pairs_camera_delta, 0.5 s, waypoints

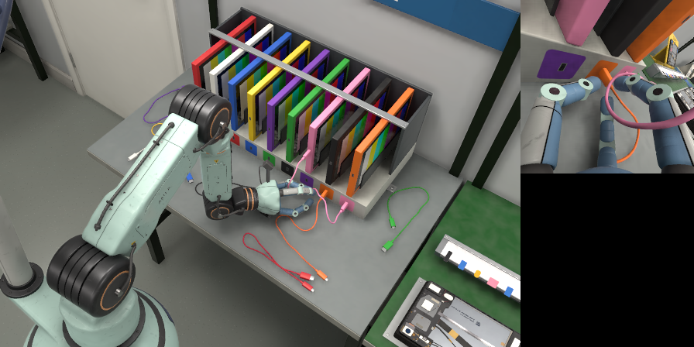R 131 58 1426, 96 -6 26, 23 67 -71, 20, tips 0 -18 147, 16 9 147, -16 9 147. Base. Camera 1205, -1 -62 -79

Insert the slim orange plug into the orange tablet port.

position x=-24 y=-13 z=-15 rotation rx=+0.0 ry=+0.1 rz=+0.0 grip=+1 thumb thumb_x=+0 thumb_y=+0 thumb_z=+0 index index_x=+1 index_y=+0 index_z=+0 middle middle_x=-1 middle_y=+0 middle_z=+0 | base forward=+0 left=+0 turn_left=+0.0
